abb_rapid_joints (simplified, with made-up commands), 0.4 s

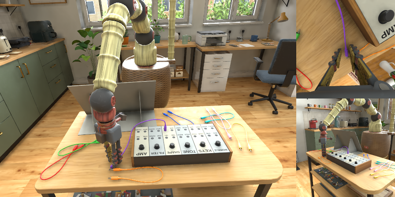R joints 13 48 25 65 0 41 22, 717 -154 31, 1 0 -100, 58 81 1, 25. Torso joints 246. Base. Camera 1210 -8 576, -88 1 -48, 3 100 -4
MoveAbsJ [12.8,48.0,25.2,65.1,0.4,41.1,22.3], v10, fine, tool0;
g_MoveTo 25.3;
Set_torso [246.0];
Set_base [0.0,0.0,0.0];

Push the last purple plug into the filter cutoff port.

MoveAbsJ [12.7,48.9,25.0,64.4,0.1,42.1,22.8], v10, fine, tool0;
g_MoveTo 25.7;
Set_base [0.0,0.1,0.0];
